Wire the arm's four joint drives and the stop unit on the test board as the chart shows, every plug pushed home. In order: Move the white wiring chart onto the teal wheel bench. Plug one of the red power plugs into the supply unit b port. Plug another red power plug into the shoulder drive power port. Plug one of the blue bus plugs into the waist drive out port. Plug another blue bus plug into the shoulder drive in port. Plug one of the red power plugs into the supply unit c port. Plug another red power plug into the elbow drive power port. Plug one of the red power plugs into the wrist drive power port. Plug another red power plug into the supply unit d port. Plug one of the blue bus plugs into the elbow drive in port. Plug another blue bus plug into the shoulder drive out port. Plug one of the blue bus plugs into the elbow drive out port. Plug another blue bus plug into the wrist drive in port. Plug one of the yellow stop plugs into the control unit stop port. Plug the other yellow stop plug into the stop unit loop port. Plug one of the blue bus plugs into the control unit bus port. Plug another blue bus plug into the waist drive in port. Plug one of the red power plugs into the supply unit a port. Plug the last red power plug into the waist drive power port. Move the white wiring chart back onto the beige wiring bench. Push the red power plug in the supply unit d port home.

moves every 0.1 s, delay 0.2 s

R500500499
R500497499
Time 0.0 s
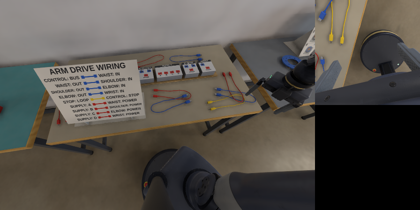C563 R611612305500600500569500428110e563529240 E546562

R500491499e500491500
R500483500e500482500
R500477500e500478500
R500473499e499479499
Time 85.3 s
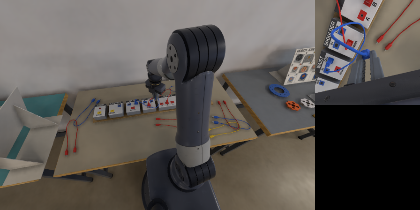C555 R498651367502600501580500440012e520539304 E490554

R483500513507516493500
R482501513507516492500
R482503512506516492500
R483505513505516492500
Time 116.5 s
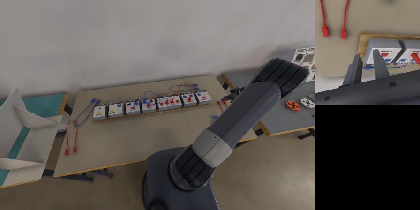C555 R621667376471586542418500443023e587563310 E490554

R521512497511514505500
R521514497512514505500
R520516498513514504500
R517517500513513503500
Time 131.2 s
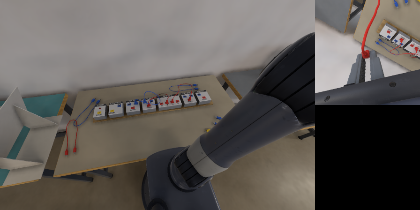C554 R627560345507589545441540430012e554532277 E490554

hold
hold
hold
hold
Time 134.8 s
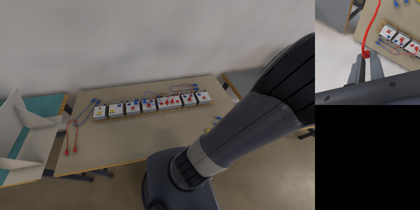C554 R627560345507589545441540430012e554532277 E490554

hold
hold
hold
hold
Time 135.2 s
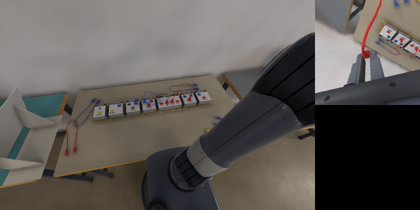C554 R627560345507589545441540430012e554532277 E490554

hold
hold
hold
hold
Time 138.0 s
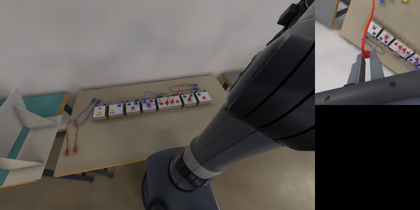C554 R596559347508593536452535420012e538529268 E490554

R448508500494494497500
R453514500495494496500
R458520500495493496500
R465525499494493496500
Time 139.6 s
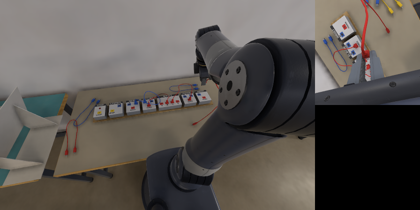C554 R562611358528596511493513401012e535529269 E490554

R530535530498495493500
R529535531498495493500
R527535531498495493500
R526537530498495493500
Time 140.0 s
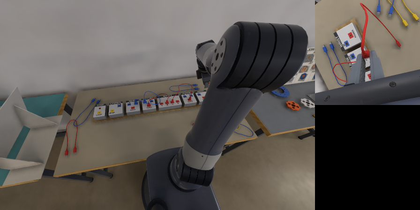C555 R574627370536593508502508400012e539533289 E490554

R525539529498495493500
R522540526499495494500
R519540522499496495500
R516538520499496495500
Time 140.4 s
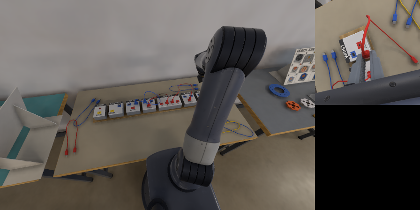C555 R585644383544590507510503401012e544541309 E490554

R513534518500497496500
R510527514500498496500
R508523512500498496500
R505524509500498497500
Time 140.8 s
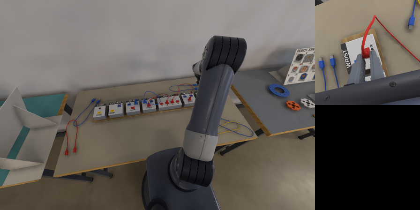C555 R592660391549587508515501401012e547552323 E490554

R504524505
R502520502500499499500
R501514500
R500507499
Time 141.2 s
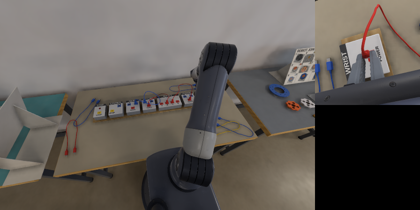C555 R594671394552585509517500401012e549560331 E490554

R500502499
hold
hold
hold
hold
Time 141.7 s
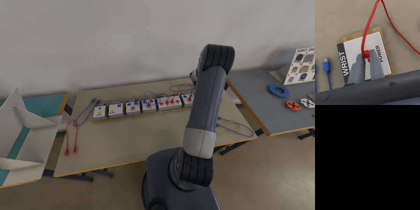C555 R594674395552585509517500402012e549563333 E490554

R501498498
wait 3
R500504498
R499509497
R499508497
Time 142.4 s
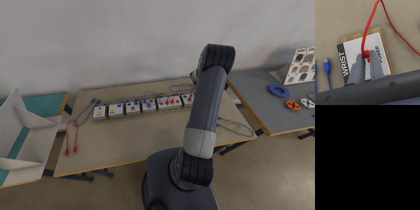C555 R594674394552585509517500402012e550562333 E490554

R500505498
R500504499
R500504499500500501500
R500504499
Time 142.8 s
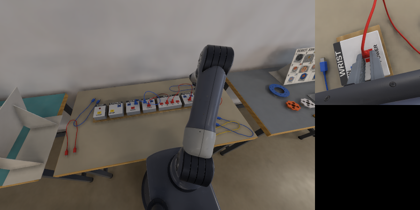C555 R594677394552585509517500402012e550564334 E490554

R500505499
R500504499
hold
hold
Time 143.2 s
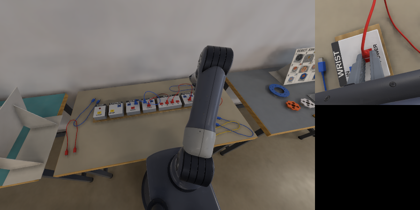C555 R594679394552585509517500402012e550565335 E490554

R500506499
R500509499
R500510499
R500510499
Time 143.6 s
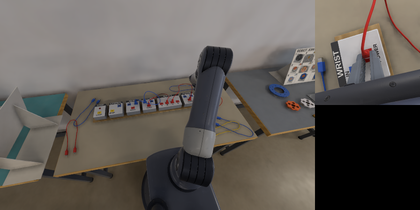C554 R594679394552585509517500402012e550565335 E490554

R500509499
hold
R500506499
R500503499
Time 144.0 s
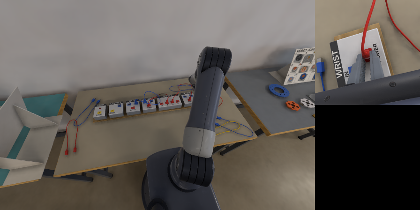C554 R594680394553584509517500401012e550566336 E490554

R500500499
R500498499
hold
hold
R500498500500500500514
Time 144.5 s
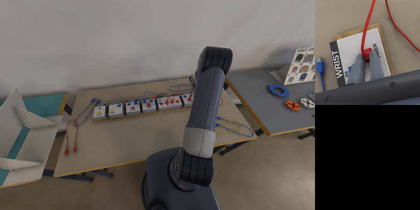C555 R594680394552585509517500402012e550566335 E490554

R500498500500500500511
hold
R500499499
R498494498
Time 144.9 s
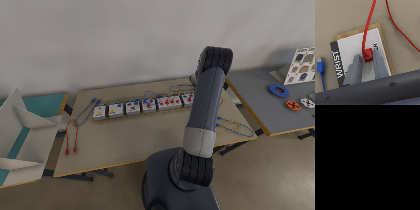C555 R594680394552585509517500402023e550566335 E490554

R493484497
R489475496500499502500
R488471493499498506500
R490473492498496511500
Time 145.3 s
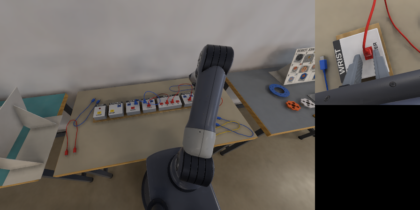C555 R592675393551585509518500402023e549563334 E490554

R494480490496495515500
R498487487495494517500
R500491485496493518500
R502495483495494517500
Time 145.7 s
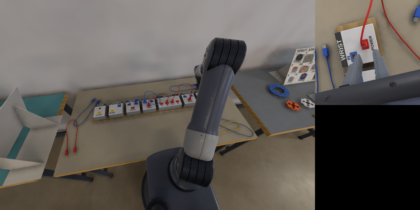C555 R588665390535593508524499403023e550555325 E490554

R503497482494494517500
R503499482494494517500
R503499481494494517500
R503500481494493517500
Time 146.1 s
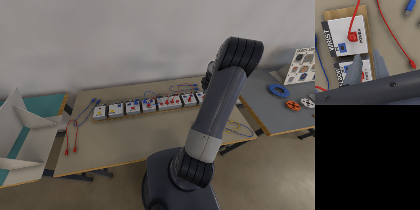C555 R589663383509600503533500406023e556552320 E490554

R503500481493493516500
R503501481492494516500
R503502482492494516500
R503504482492494515500
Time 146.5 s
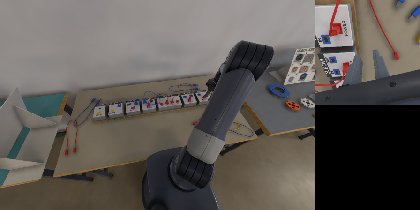C555 R590663375485599493542500409023e564555320 E490554

R503505482491493515500
R502506482491493516500
R502508484491494515500
R501510485490494514500
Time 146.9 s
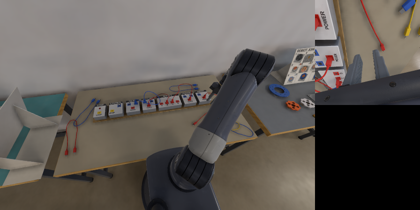C555 R592665367464591478551500414023e573562323 E490554

R498512486490494514500
R497512488491495513500
R496510490492496510500
R494509491495497506500
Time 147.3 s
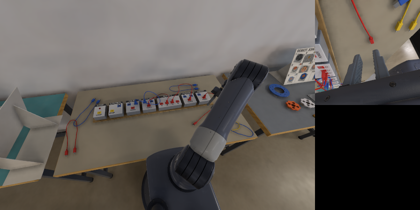C555 R591670361448576462559500419023e580574328 E490554

R492509492
R494506494
R497502497500500500500
hold
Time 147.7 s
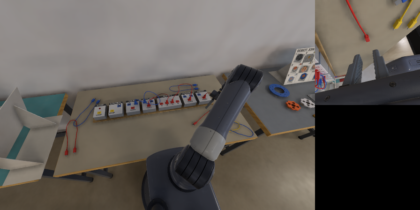C555 R589674357443569456562500421023e582581331 E490554

hold
hold
hold
R499500499
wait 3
R492506494500500500505
R484513488
R478518483500501500500
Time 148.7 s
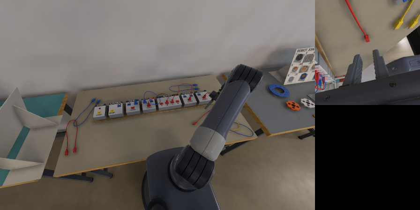C555 R588675357443569456562500421023e582581331 E490554

R476522481
R475525481500502500500
R475525482
R481521486
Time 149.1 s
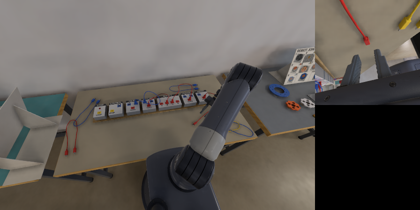C555 R580683351443569456561500421028e580579331 E490554

R487516489
R492512493
R495509496
R497506497
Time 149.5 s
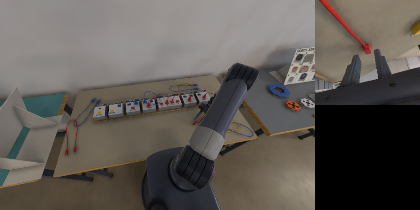C555 R572692345442569457560500420028e580581333 E490554

R498503498
R499501499
hold
hold
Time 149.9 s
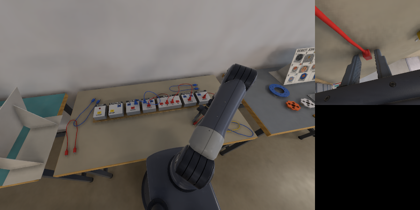C555 R570695344442569457560500420028e580582333 E490554

R500499500500501500472
hold
hold
hold
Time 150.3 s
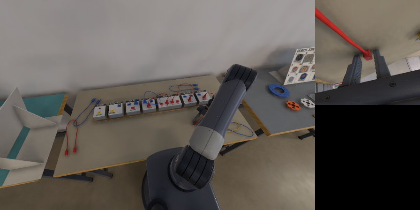C555 R570696344442569457559500419021e580582333 E490554

hold
hold
R500498499
R499489500500499499500
R499479501501498499500
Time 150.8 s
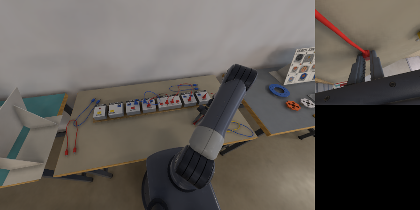C555 R570695344442569457559500419012e580582333 E490554

R498474501504494496500
R498475501507489492500
R498477502508487490500
R498478503509487491500
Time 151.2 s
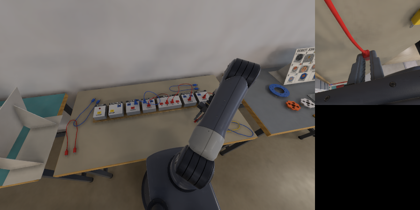C555 R570687344448574457564500423012e576575331 E490554

R498478503509487492500
R497478504510486492500
R496479505510486492500
R496479505511487493500
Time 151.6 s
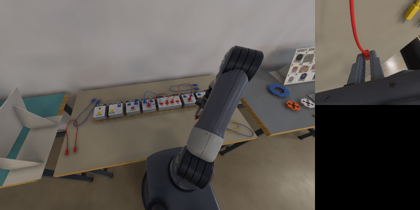C555 R569677346467585459578500438012e566561326 E490554

R496479506511487494500
R496479506511487494500
R495479507512487495500
R494480508512487495500
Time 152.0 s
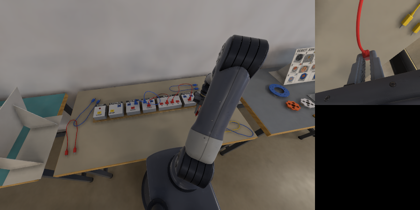C555 R567668349484594469589500455012e556550318 E490554

R493482510512487496500
R492482511512487497500
R492483512512486497500
R491485513512487498500
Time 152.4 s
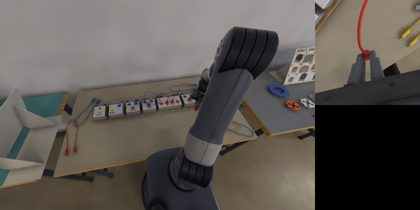C555 R564660353496599485596500474012e549542308 E490554

R489488515513487499500
R488489516513487499500
R488491516513487500500
R488493517513487501500
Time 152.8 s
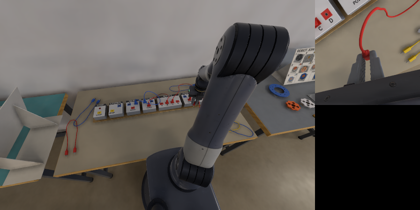C555 R560654359500600503600500494012e544537300 E490554

R487494518514486501500
R487496517513487502500
R487498517513487503500
R487499518512487503500
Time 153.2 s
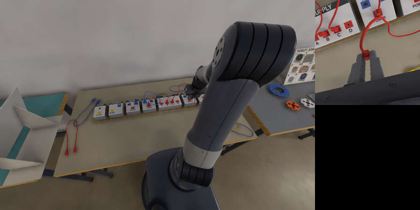C554 R554651367497597522599500514012e542535295 E490554

R486500518512487504500
R486500518512487505500
R488502516512487505500
R489503514511488504500
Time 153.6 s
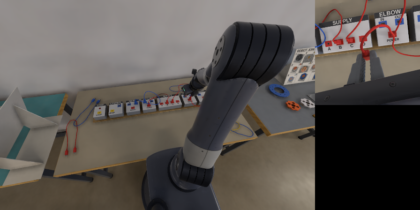C555 R548651375486592538594500533012e542535296 E490554

R491506512510489504500
R492509510509490505500
R494512508509489506500
R495515506509489506500
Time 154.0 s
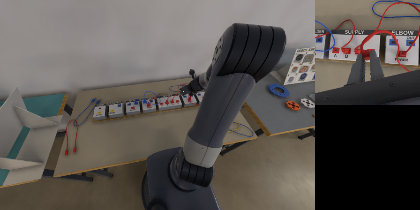C554 R544653381473584548587500549012e544538301 E490554

R497520505509490506500
R498525504508491505500
R498529502505494503500
R499530501
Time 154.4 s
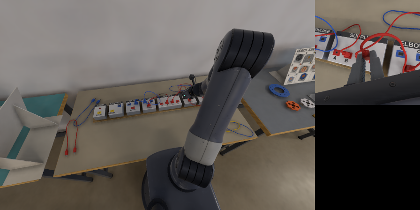C555 R542661384459574553579500562012e550544311 E490554

R499523500
R500515499
R500507498
R500502499
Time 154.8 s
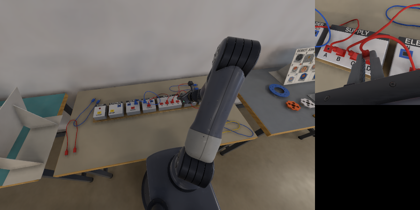C555 R541673384455572553576500564012e555552321 E490554

hold
hold
R500504500
R500508500
R500507500
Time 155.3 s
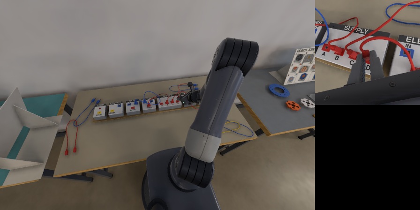C555 R542674384456572553576500565012e556554323 E490554

R500504500
R500504499
R500504499
R500504499
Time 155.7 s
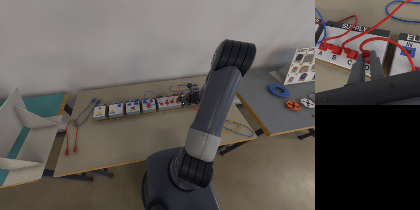C555 R541677384456572553576500565012e556556325 E490554

R500505500
R500504500
R500503500
hold
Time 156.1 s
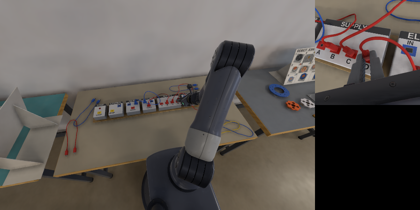C554 R542679384455572553576500565012e557557326 E490554

hold
R500505500
R500508500
R500510500
R500510500
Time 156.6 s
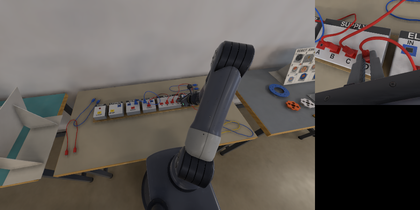C554 R542679384455572553576500565012e557558326 E490554

hold
hold
R500505500
R500503500
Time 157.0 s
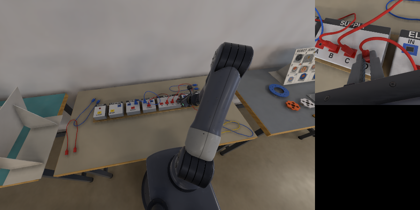C554 R542680385454571554576500565012e558559328 E490554

R500500500
R500498500
hold
hold
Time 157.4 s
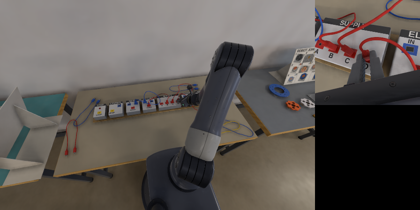C555 R542680384455572553576500565012e558558327 E490554

R500498500500500500514
R500498500500500500511
hold
hold
